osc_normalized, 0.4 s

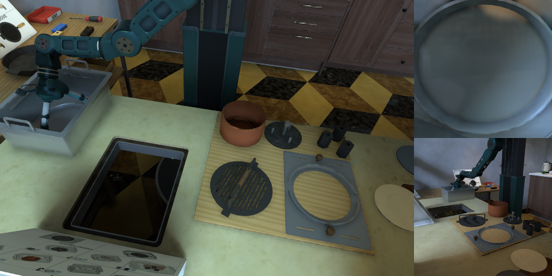R 214 -505 800, 0 1 -100, -100 2 0, 148, tips 0 -103 141, 88 51 141, -88 51 141. Base. Camera 842 95 1465, -68 -7 -73, -15 99 5

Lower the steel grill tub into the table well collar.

[0.001, 0.002, -0.153, 0.000, 0.000, 0.000, -1.00, 0.000, 0.000, 0.000, 0.000, 0.000, 0.000, 0.000, 0.000, 0.000, 0.000, 0.000, 0.000]
